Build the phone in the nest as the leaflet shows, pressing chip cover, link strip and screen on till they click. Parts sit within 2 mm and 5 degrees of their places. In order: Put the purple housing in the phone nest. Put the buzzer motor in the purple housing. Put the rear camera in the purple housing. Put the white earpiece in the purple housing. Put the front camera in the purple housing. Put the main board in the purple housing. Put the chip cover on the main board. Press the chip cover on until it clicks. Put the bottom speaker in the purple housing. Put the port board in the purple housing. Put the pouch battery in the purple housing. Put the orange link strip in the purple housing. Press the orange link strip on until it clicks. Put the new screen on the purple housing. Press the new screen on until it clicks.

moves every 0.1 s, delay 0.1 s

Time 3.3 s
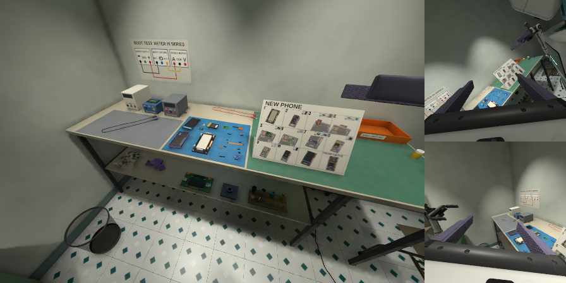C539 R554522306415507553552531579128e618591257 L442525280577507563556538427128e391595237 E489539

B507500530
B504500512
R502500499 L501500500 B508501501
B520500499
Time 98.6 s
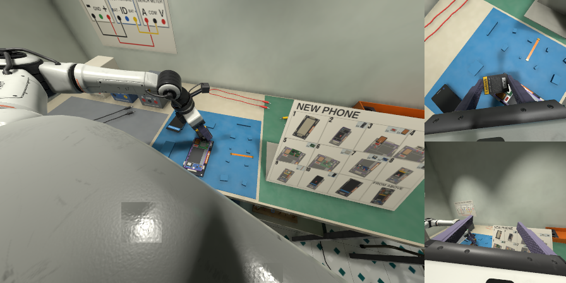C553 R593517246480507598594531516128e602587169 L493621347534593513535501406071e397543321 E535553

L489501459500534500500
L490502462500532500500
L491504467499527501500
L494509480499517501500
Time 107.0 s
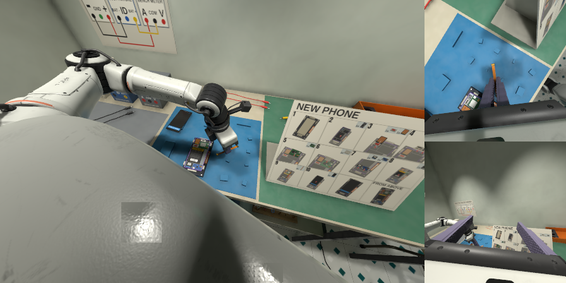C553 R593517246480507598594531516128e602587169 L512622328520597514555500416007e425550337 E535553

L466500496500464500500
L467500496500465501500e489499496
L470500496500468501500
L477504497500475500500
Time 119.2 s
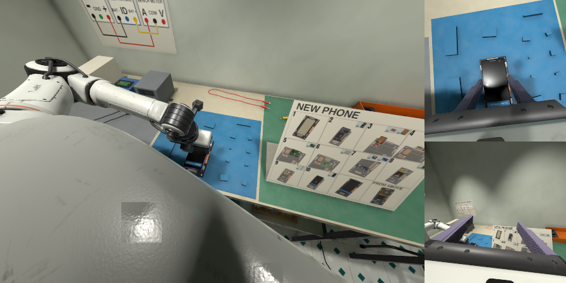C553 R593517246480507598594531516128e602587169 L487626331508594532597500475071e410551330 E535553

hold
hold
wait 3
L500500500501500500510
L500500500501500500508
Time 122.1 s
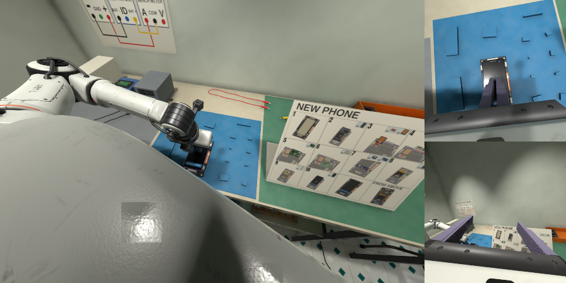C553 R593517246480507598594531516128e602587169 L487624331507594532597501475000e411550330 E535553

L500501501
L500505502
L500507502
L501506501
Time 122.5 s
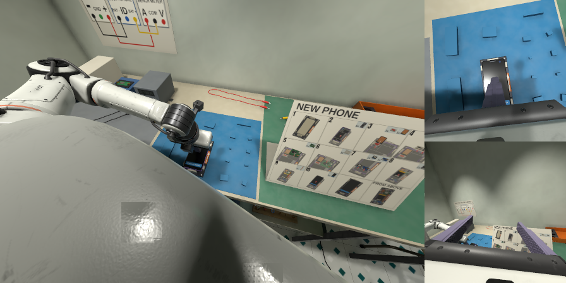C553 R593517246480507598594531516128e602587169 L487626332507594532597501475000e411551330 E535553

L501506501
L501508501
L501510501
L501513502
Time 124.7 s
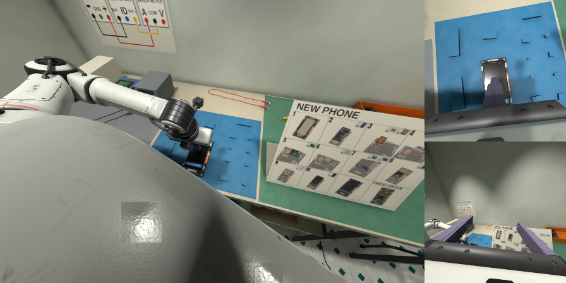C553 R593517246480507598594531516128e602587169 L487623332507594532597501475000e411550330 E535553

L500491500500500500540
L499482501500500500540e498488501
L494474505499500500540e491485496
L487471510498500501540e481483491
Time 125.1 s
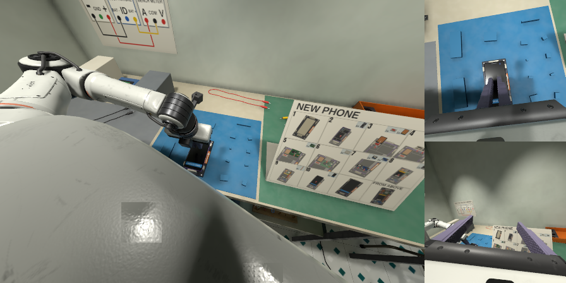C553 R593517246480507598594531516128e602587169 L486616333508594532597501475034e408546330 E535553

L476477519499500500540
L469485526501500500537
L465489529
L465490529501500500500
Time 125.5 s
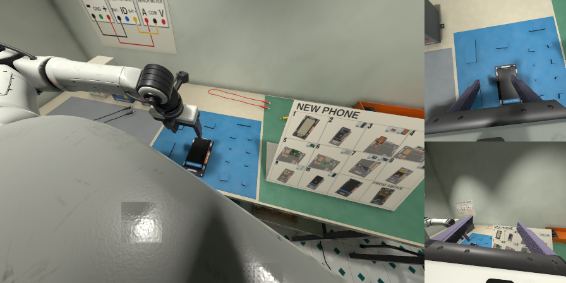C553 R593517246480507598594531516128e602587169 L474608343507595532597501475090e394540319 E535553

L467491527
L471492524
L478495518
L486497512
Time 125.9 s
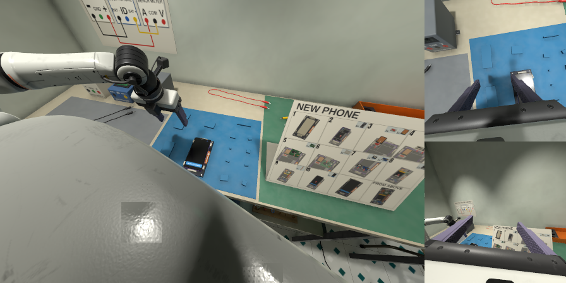C553 R593517246480507598594531516128e602587169 L461604353508594532597501475090e385537308 E535553

L494498506
hold
L500500500
hold
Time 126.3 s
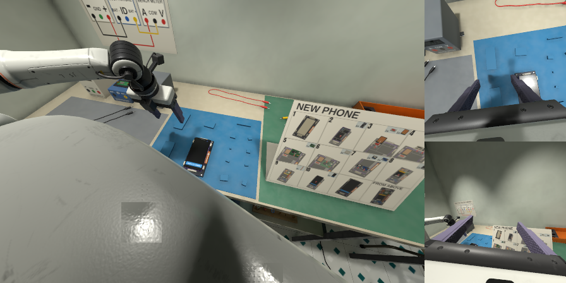C553 R593517246480507598594531516128e602587169 L460604355507594532597501475090e384536307 E535553

hold
hold
hold
hold
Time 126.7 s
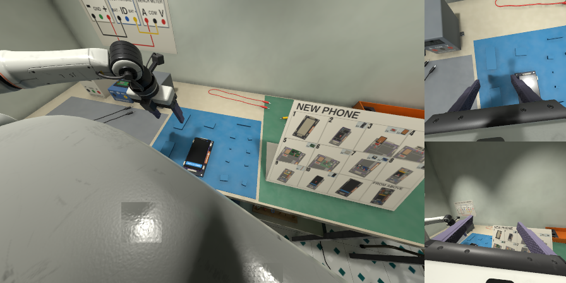C553 R593517246480507598594531516128e602587169 L460604354507594532597501475090e384536307 E535553

hold
hold
hold
hold
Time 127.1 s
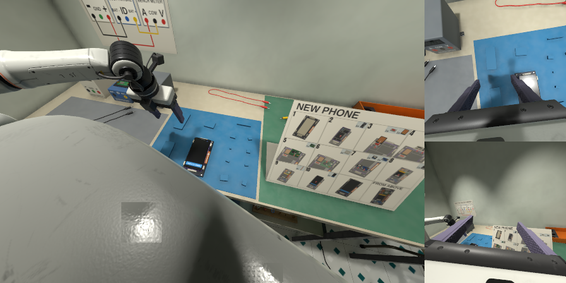C553 R593517246480507598594531516128e602587169 L460604354507594532597501475090e384536307 E535553

done
